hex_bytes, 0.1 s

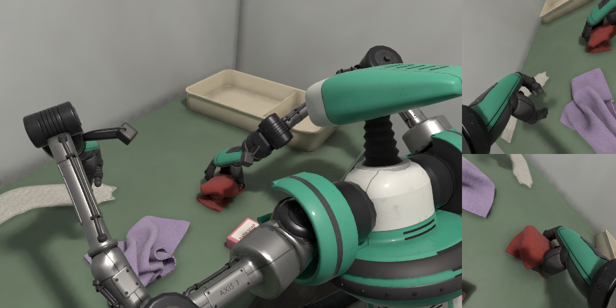R 24 630 854, -1 100 1, -89 -1 47, 31, tips 16 29 122, 23 75 125, 7 75 124, -10 40 61, -21 39 55. L -235 496 656, 0 100 1, 11 1 -99, 34, tips 15 -23 124, 23 -72 126, 6 -71 125, -10 -40 66, -21 -39 60. Base. Camera 644, 3 52 85, 100 -6 0

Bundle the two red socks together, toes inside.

800800800800800800D557FE81A7F97FA7E87FC7FA7E67FF8008008007FC8017ED800800800800800800A68800800800800800800800800800800800800800800800800800800
